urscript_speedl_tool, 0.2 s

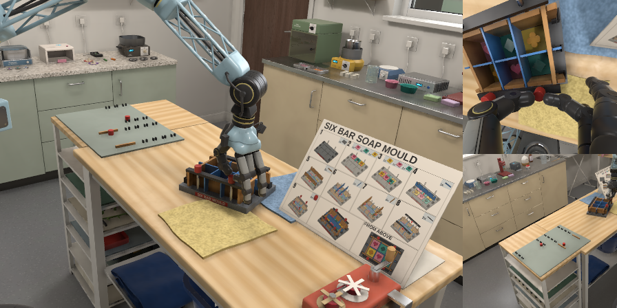R 34 579 1153, -10 99 11, 67 15 -73, 13, tips 0 -21 158, 30 95 176, 0 16 160, -30 95 176. Camera 681, 2 40 92, 100 -5 0

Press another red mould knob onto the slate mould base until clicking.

speedl(in_tool([0.000, 0.003, 0.020, 0.00, 0.00, 0.00]), a=5)
rq_move(255)
set_thumb([0.000, 0.000, 0.000])
set_index([0.000, 0.000, 0.000])
set_middle([0.000, 0.000, 0.000])
set_ring([0.000, 0.000, 0.000])
